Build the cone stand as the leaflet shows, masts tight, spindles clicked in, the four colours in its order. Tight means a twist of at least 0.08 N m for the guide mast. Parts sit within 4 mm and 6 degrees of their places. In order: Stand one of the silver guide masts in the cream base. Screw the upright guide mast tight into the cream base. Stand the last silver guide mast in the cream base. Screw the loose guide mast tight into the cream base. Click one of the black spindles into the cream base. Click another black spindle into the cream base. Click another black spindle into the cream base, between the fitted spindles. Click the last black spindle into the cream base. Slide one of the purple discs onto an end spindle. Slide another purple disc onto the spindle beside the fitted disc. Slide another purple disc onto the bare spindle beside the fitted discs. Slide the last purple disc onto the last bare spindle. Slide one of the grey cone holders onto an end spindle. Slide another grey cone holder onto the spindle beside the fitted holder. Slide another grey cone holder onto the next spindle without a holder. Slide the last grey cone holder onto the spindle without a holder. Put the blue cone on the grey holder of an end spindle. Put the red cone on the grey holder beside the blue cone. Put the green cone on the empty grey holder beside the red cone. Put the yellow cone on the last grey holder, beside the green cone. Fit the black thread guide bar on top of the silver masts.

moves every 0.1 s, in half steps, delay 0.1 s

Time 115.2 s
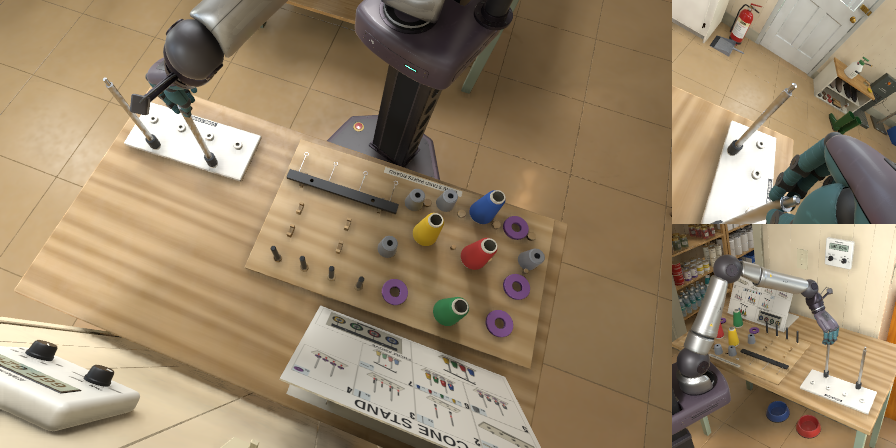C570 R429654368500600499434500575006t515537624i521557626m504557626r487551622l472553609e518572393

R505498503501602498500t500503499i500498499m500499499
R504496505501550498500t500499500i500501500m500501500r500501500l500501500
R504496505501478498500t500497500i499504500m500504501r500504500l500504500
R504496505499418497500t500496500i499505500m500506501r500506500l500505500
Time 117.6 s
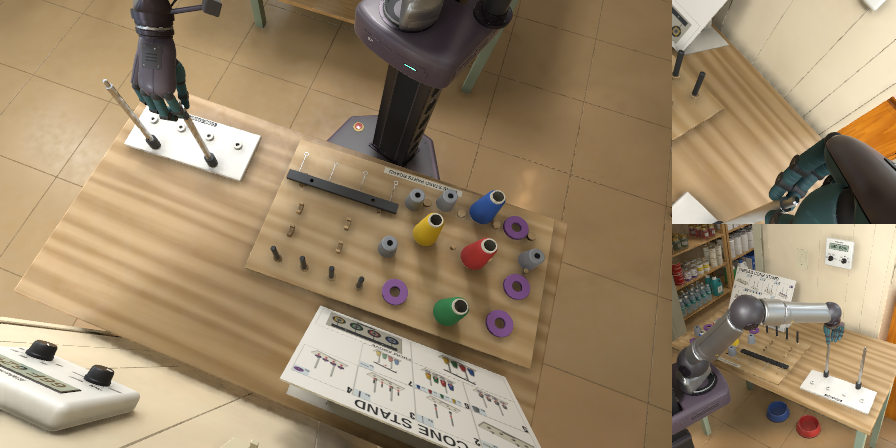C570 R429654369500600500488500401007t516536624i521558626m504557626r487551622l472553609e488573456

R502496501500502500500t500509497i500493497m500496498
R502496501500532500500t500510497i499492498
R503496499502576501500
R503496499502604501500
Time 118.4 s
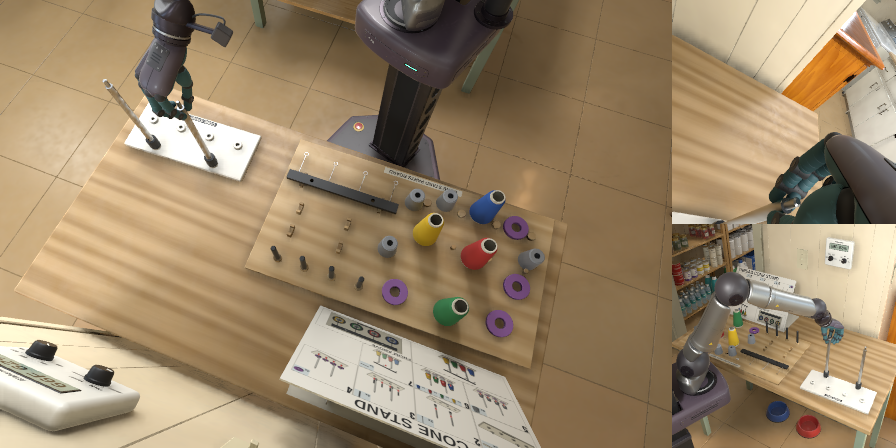C570 R429655368501600501430502429006t514536624i521556626m504557626r487550622l472552609e507559437

R502496505499590502500i500494497
R502496505499592502500i500493497
R502496505501602503500m501495498e561512390
R500494504502616501500
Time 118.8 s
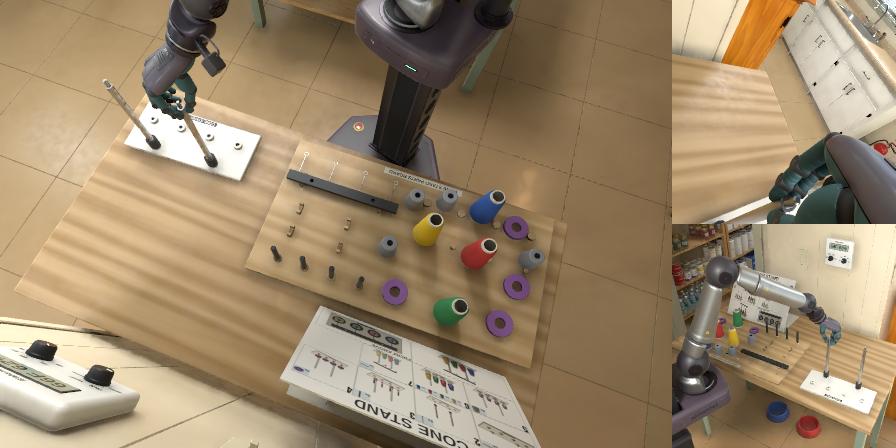C570 R429655368501600500404501470006t514537624i522557626m504558626r487550622l472552609e519557419

R500496504504630502500
R500496504504640502500
R500496504504646502500
R500496504504648502500
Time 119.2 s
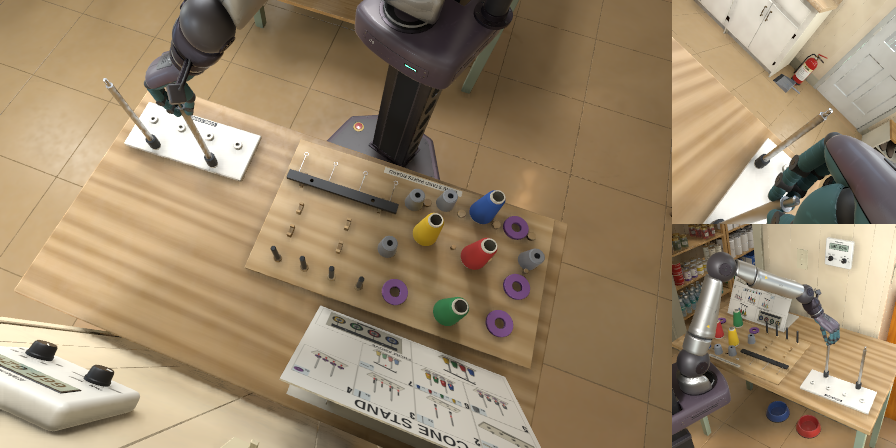C570 R429654368501600499408501539006t515537624i522557626m504557626r487550622l472552609e522565401

R503496504502650501500
R504496502502646501500t502509497i499494498m500496498
R505498503500612500500t501504499i500498499m500498499
R505498503501564498500t500499500i500501500m500501500r500501500l500501500
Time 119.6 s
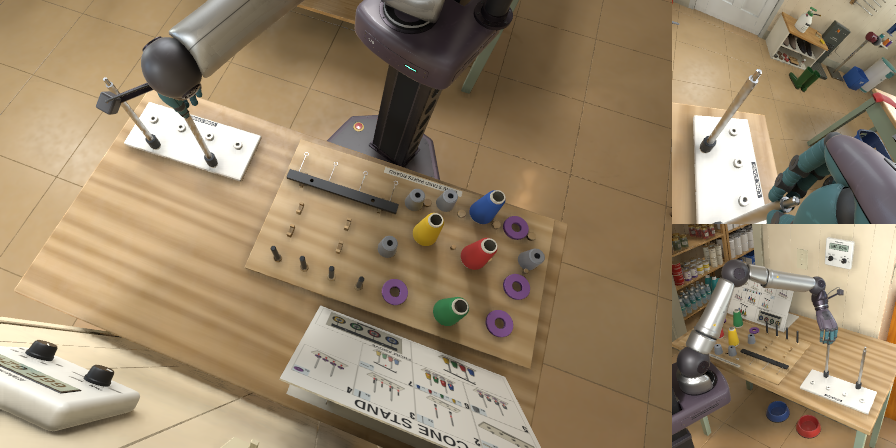C570 R429654368500600499456501590006t515536624i522557626m504557626r487550622l472552609e516576389

R504496505501492498500t499497500i500503500m500503500r500503500l500503500
R504496505501428498500t499496500i500504500m500506500r500505500l500505500
R503498504501382498500
R504500502500360500500e562406580
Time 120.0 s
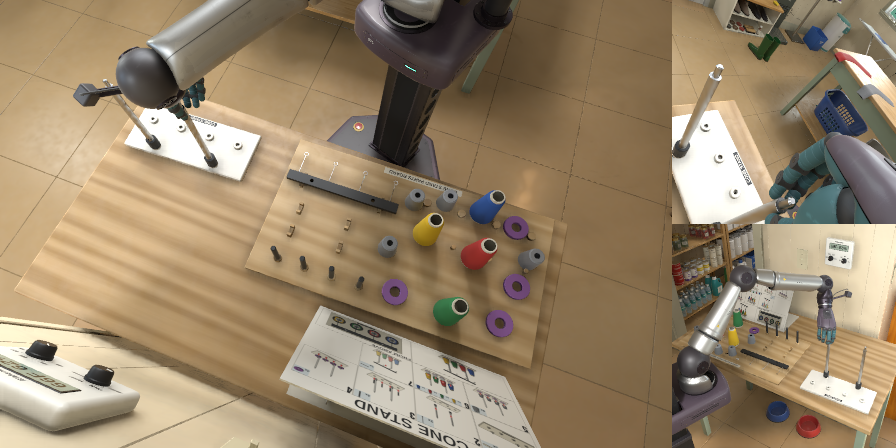C570 R429654369500600500462500592015t515532624i522561626m504561626r487554622l473556609e517575390

R502500501500352500500i499501500r500509500l500507500
R503500499500350500500r500508500l500507500
R504500500499354502500l500507500
R504500500499358502500l500503500
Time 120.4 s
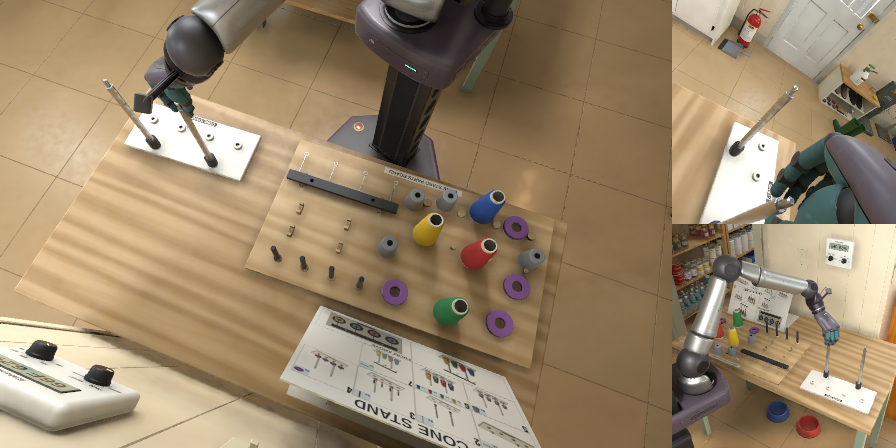C570 R429654369502600500408501538017t514531624i521562626m504563626r487562622l473563609e523562405

R504498500499370502500m500499500
R502496501498384504500
R501496503498396504500
R501496503496404503500
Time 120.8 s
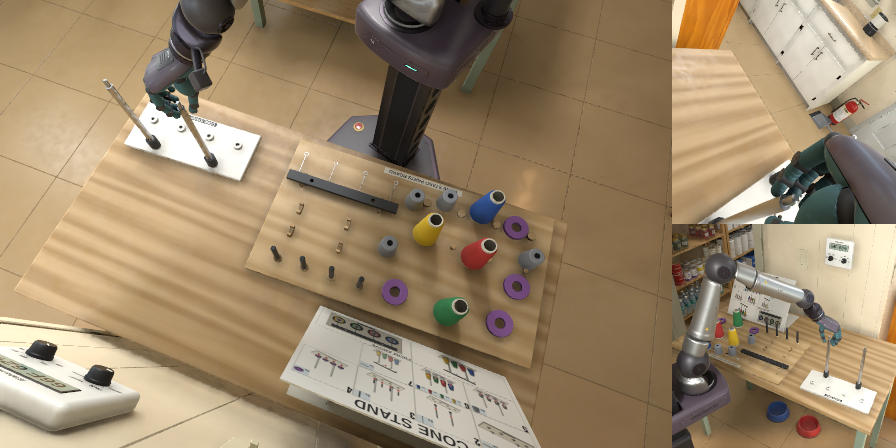C570 R429655368502600501405502470017t514531624i521562626m504562626r487563622l473565609e517557423

R501494503496406503500
R499494502496406503500
R499494502497402501500t501506500i500494500m500494500r500494500l500495500
R500492500497388501500e387570624
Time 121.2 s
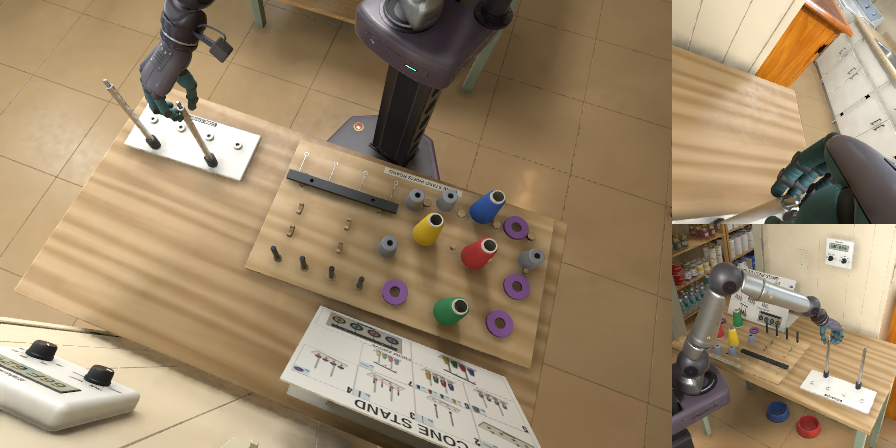C570 R430655369501600502431502427016t514531624i521562626m504562626r487563622l473565609e504560441

R499492502496380500500i500493500m500494500r500494500l500495500
R500492504496404500500t500505500i500498499m500500499r500494500l500495500
R500492504t500504499i500497499m500498499r500494500l500493500
Rt499509497i499494498
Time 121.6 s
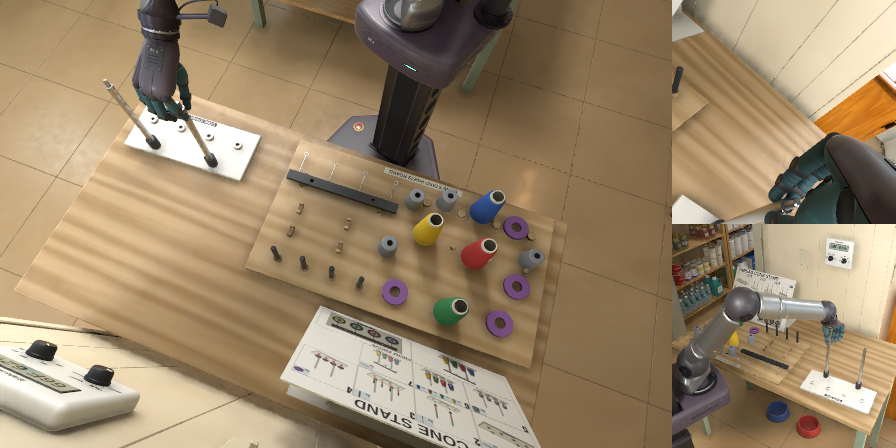C570 R429655369500600501482501402008t516536625i521558626m504558626r487554622l473557609e489572455

R502494501497502501500t500511495i499491497m500495498
R502496501498544499500t499507497i499494497m500497498
R502498501500586500500t499508497i500494497m501497498
R502496501500606500500t500510497i499493498
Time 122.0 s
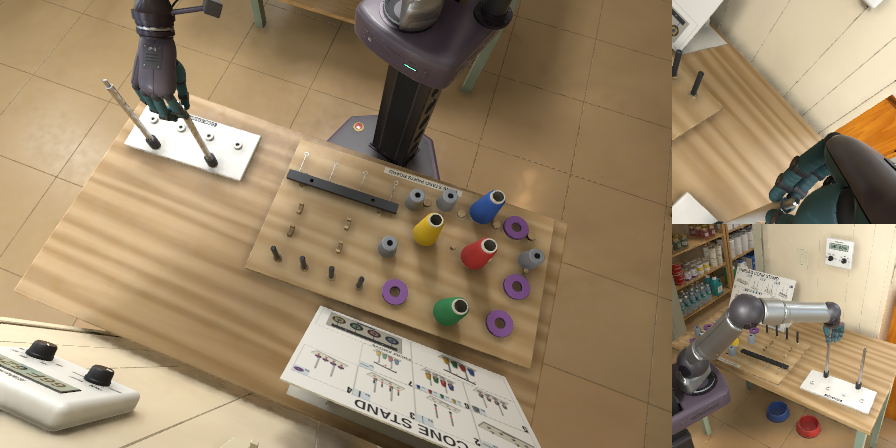C570 R429655369501600501476501403006t515536624i521557625m504557625r487551622l473553609e492568452

R502496501501606503500t501511497m501496499
R501496503499600502500
R501496503499594502500t502509497i500494498
R500496504499592502500t502510497
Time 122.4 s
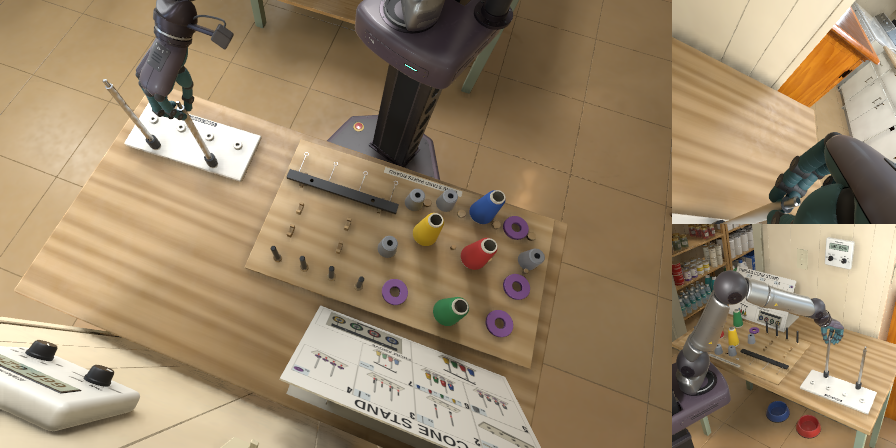C570 R429655368501600501427502431006t514537624i521557626m504558626r487551622l473553609e508558435

R500496504499590502500m500495498
R500496504501594503500
R500494504501606503500
R500494504501620503500
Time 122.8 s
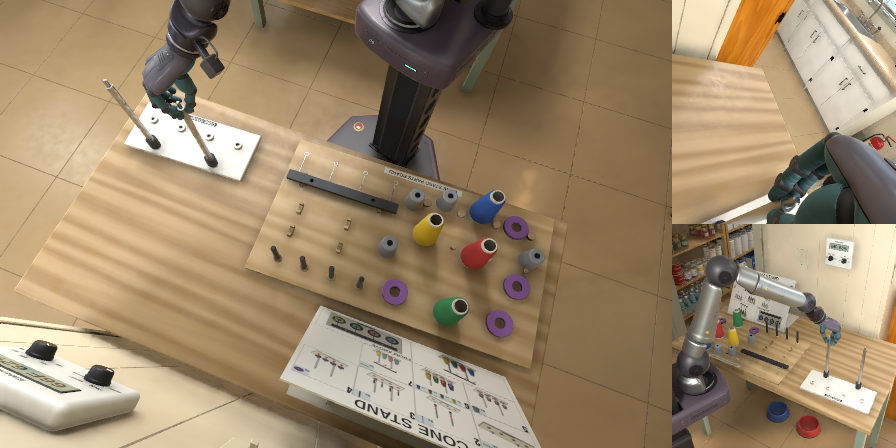C570 R429655368501600500403501474006t515537624i522557626m504558626r487551622l473553609e520558418

R500494504502634501500e528546379
R499494506504642502500
R500496504504648502500t501508497
R502496505504650502500t502509497
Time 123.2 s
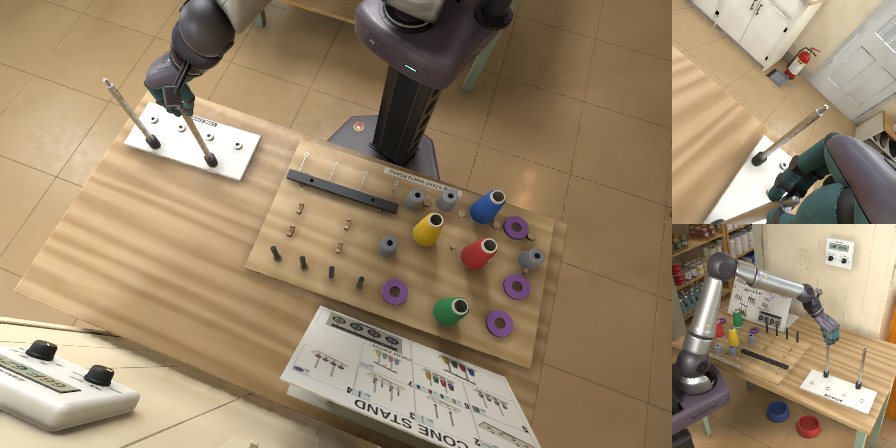C570 R429654368501600499410501544006t515537624i522557626m504558626r487551622l473553609e523566399

R503496504502650501500t502511496i499493497
R504496502502638501500t501508498i499495499m500497499
R505498503501598498500t500502500i500499500m500499500
R505496503501544498500t500498500i500501500m500501500r500501500l500501500
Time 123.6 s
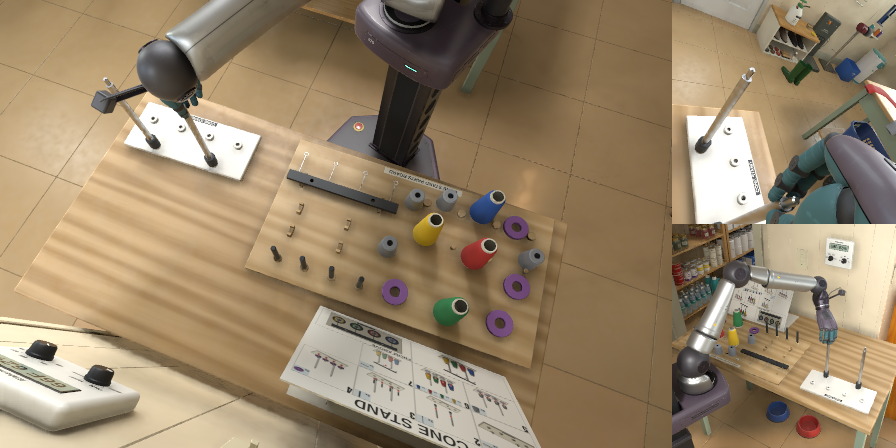C570 R429654368499600500469500595006t515536624i522557626m504558626r487551622l473553609e513581386

R506496506501472498500t500497500i500503500m500504500r500504500l500504500
R504498505501414498500t500496500i500505500m500506500r500506500l500506500e549434540
R503498504500374500500t500497500
R502500501500356500500
